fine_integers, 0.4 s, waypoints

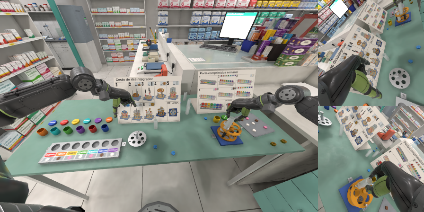R 543 -285 158, -2 1 -100, 70 71 0, 10, tips 14 29 124, 16 64 126, 7 44 63, -11 43 56, -22 42 51. L 453 250 203, 0 0 -100, -82 58 0, 65, tips 15 7 124, 15 -101 125, 6 -43 74, -10 -40 66, -21 -39 59. Base. Camera 106 16 560, 74 14 -65, 19 -98 0
54289,-28522,15772,-11890,-28858,-66,1017,1407,2919,12415,1591,6424,12562,683,4449,6307,-1052,4340,5601,-2208,4214,5057,45320,25002,20254,14412,-27871,6,6465,1504,738,12419,1504,-10142,12510,636,-4312,7445,-982,-4022,6593,-2126,-3877,5940,0,0,0

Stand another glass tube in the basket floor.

54298,-28433,15784,-11882,-28853,-62,0,1530,3617,12269,1700,5539,12341,678,4453,6344,-1072,4361,5585,-2167,4215,5044,45326,24979,20261,14409,-27866,-2,6394,1496,721,12425,1501,-10217,12447,637,-4313,7456,-984,-4021,6599,-2056,-3892,5949,12,6,-2
